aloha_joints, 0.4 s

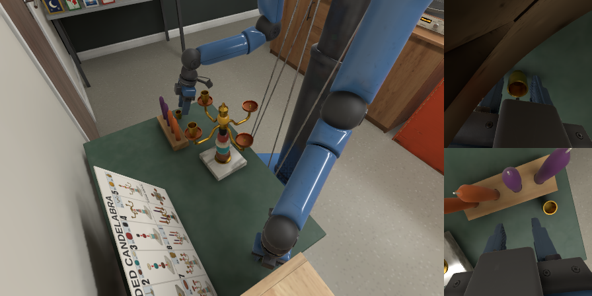R joints 7 -13 99 -1 -71 3, 405 -260 852, 25 -5 -97, -18 -98 0, 43. L joints 26 15 52 0 -67 14, 447 392 766, 0 0 -100, 64 -76 0, 43. Torso joints 826. Base. Camera 662 488 1519, -33 -55 -77, -86 51 0
[0.450, 0.263, 0.902, 0.004, -1.163, 0.249, 0.46, 0.125, -0.221, 1.720, -0.017, -1.240, 0.056, 0.46, 0.826, 0.000, 0.000, 0.000]

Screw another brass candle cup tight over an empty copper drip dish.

[0.449, 0.262, 0.907, 0.004, -1.167, 0.250, 0.26, 0.125, -0.221, 1.720, -0.017, -1.240, 0.056, 0.46, 0.826, 0.000, 0.000, 0.000]
